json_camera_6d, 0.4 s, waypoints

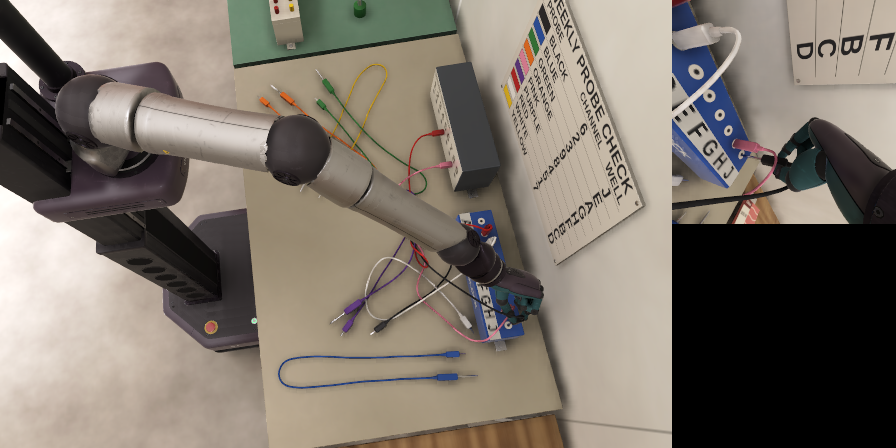R 365 183 998, 20 87 45, 97 -24 4, 1, tips 15 35 124, 16 58 126, 7 45 63, -10 43 56, -22 42 51. Base. Camera 1168, -5 -33 -94
{"arm": {"position": [0.365, 0.183, 0.998], "rotation": [-0.139, -0.426, 0.894, 0.970, -0.239, 0.037], "gripper": 0.001, "thumb": [0.015, 0.035, 0.124], "index": [0.016, 0.058, 0.126], "middle": [0.007, 0.045, 0.063], "ring": [-0.010, 0.043, 0.056], "little": [-0.022, 0.042, 0.051]}, "base": [0.000, 0.000, 0.000]}

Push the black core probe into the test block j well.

{"arm": {"position": [0.367, 0.186, 0.998], "rotation": [-0.138, -0.426, 0.894, 0.971, -0.238, 0.037], "gripper": 0.000, "thumb": [0.018, 0.060, 0.114], "index": [0.021, 0.032, 0.114], "middle": [0.006, 0.045, 0.062], "ring": [-0.010, 0.042, 0.056], "little": [-0.022, 0.042, 0.051]}, "base": [0.000, 0.000, 0.000]}
